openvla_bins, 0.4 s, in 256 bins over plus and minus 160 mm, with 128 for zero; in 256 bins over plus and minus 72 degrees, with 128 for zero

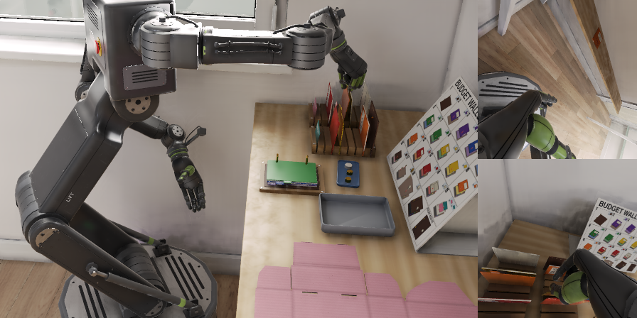R 317 -211 1696, -7 68 73, 91 35 -24, 0, tips 15 37 124, 16 57 126, 7 43 74, -10 40 66, -21 39 59. L -146 106 1794, 1 57 -82, -51 -70 -50, 96, tips 15 12 123, 21 -106 124, 4 -106 125, -13 -107 122, -28 -104 102. Base. Camera 1616, 3 -86 -51

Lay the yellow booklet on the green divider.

151 119 174 120 115 109 0 128 128 128 128 128 128 128 128 128 128 128 128 128 128 128 128 128 128 128 128 128 255 128 128 128 128 128 128 128 128 128 128 128 128 128 128 128 128 128 128
